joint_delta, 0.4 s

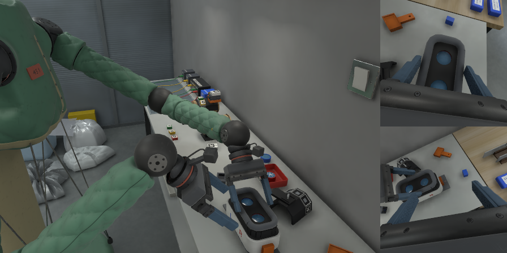R joints 9 39 8 122 -143 82 13, 733 -495 213, 73 1 -69, 1 -100 0, 110. L joints 58 -1 -67 72 -117 55 -16, 830 -378 106, 17 -68 -71, -97 -24 0, 88. Torso joints 690. Base. Camera 642 -1006 674, 2 89 -45, 100 -3 -2

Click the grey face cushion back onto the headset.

R499500500501500500500500 L501502502505501500502522 B500500500
